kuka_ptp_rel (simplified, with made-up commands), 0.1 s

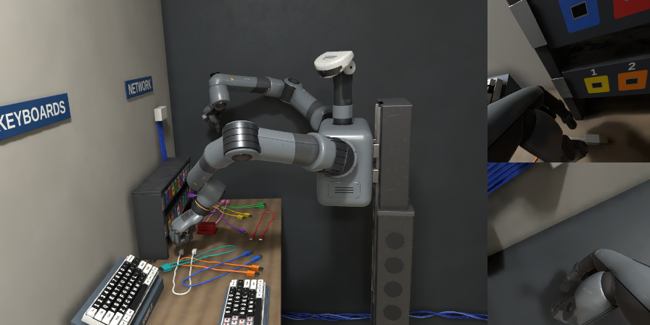R joints 110 72 -85 93 -125 111 -118, 583 -318 368, -9 -52 -85, 74 -61 29, 9, tips 25 28 124, 25 64 124, 6 44 75, -13 40 67. L joints 100 65 -113 106 -122 54 -59, 579 180 56, 13 -22 -97, -79 -61 3, 12, tips 25 -25 124, 25 -64 125, 6 -43 75, -13 -40 67. Torso joints 604. Base. Camera 49 1458 674, 22 -94 -25, -97 -22 -5

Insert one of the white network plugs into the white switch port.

R: GRIP(9.7)
L: PTP_REL {A1 -0.12, A2 -3.76, A3 0.34, A4 -3.23, A5 2.62, A6 4.02, A7 -0.49}
L: GRIP(12.0)
